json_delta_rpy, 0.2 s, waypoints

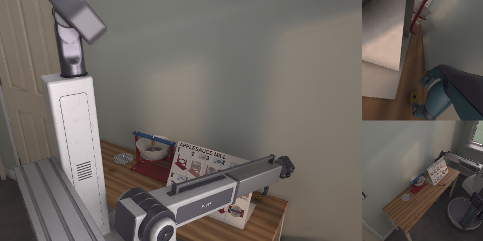R 776 195 53, -1 0 -100, -1 100 0, 47, tips 15 16 122, 24 79 123, 6 79 123, -9 32 79, -18 32 71. Base. Camera -249 -602 995, 52 75 -41, 82 -57 1

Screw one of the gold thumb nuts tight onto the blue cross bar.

{"arm": {"position": {"x": 0.5, "y": -0.4, "z": -8.2}, "rotation": {"roll": 0.0, "pitch": 0.1, "yaw": -0.1}, "thumb": {"thumb_x": 0.0, "thumb_y": 0.1, "thumb_z": 0.0}, "middle": {"middle_x": 0.5, "middle_y": 0.5, "middle_z": -0.8}, "ring": {"ring_x": -0.1, "ring_y": 0.2, "ring_z": -1.2}, "little": {"little_x": 0.2, "little_y": 0.3, "little_z": 0.8}}, "base": {"forward": 0.1, "left": -0.1, "turn_left": 0.0}}
